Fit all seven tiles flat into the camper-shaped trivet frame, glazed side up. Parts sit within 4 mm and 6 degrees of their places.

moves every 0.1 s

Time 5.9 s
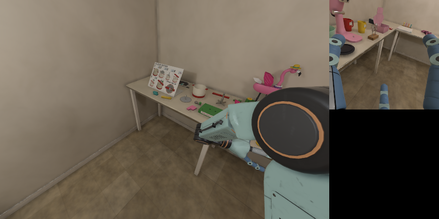C537 R599598310594507467467531411142t500418647i571541647m429541647e548526275

hold
hold
B502502499
B504504497
B506507496
B508509495
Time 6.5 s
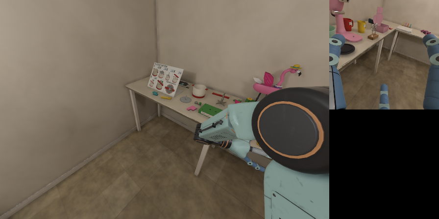C537 R599598310594507467467531411142t500418647i571541647m429541647e548526274

B510511494
B511512493
B513514492
B515516491
B516518490
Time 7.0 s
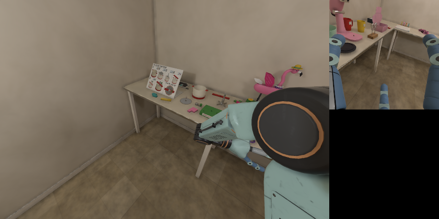C537 R599598310594507467467531411142t500418647i571541647m429541647e548526274

B518520488
B520522487
B522523487
B523525486
B525526484
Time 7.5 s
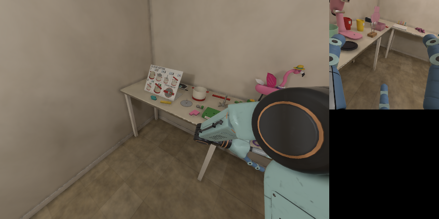C537 R599598310594507467467531411142t500418647i571541647m429541647e547526275

B526528483
B527529483
B529531482
B530532481
B531534480
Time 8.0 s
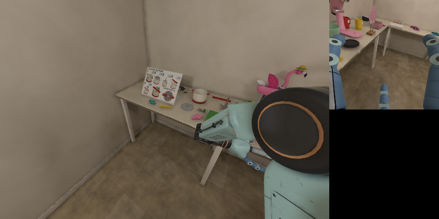C537 R599598310594507467467531411142t500418647i571541647m429541647e549526273

B532534480
B533535480
B534536479
B534536478
B535537478
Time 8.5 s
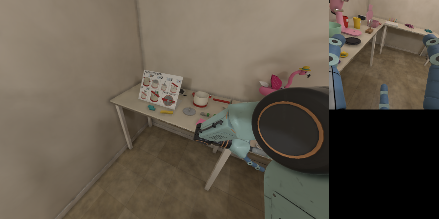C537 R599598310594507467467531411142t500418647i571541647m429541647e549526273

B536538478
B537539477
B536538477
B536539477
B537539477
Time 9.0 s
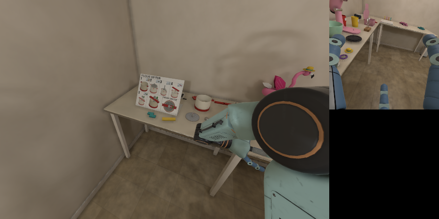C537 R599598310594507467467531411142t500418647i571541647m429541647e548526275

B538540477
B538540477
B537540477
B536539477
B536538477
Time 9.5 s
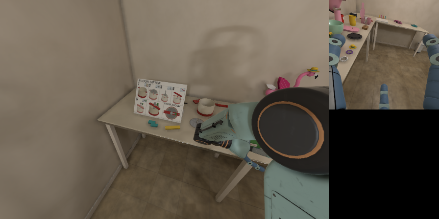C537 R599598310594507467467531411142t500418647i571541647m429541647e549526273

B536538477
B536538477
B536538478
B534536479
B534536479
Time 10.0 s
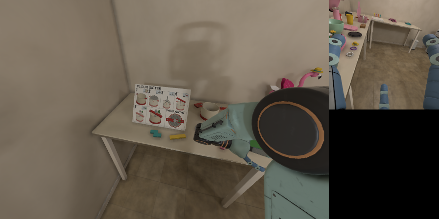C537 R599598310594507467467531411142t500418647i571541647m429541647e549526273

B533535480
B532534480
B530532481
B529532481
B528530482
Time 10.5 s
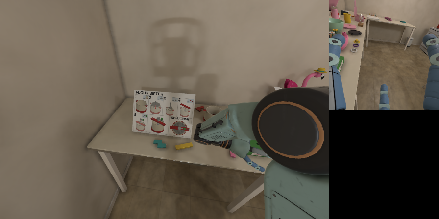C537 R599598310594507467467531411142t500418647i571541647m429541647e547526275

B527529483
B525527485
B524525485
B522524486
B521523487
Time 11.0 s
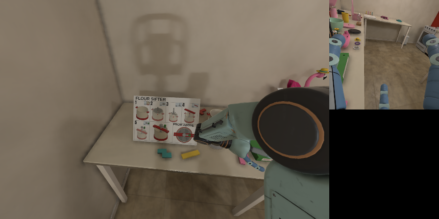C537 R599598310594507467467531411142t500418647i571541647m429541647e549526274

B519521488
B518519489
B516517490
B514515491
B512514492
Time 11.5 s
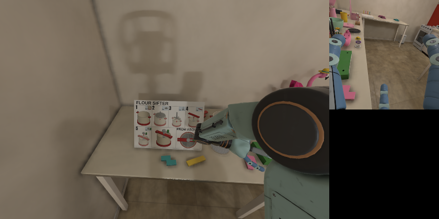C537 R599598310594507467467531411142t500418647i571541647m429541647e548526274

B511512493
B509510494
B507507495
B505505497
B503504498
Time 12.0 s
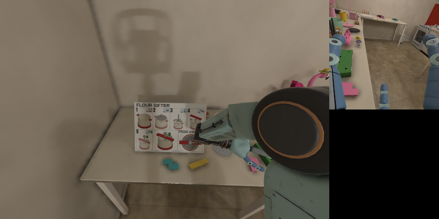C537 R599598310594507467467531411142t500418647i571541647m429541647e548526275

hold
hold
hold
hold
hold
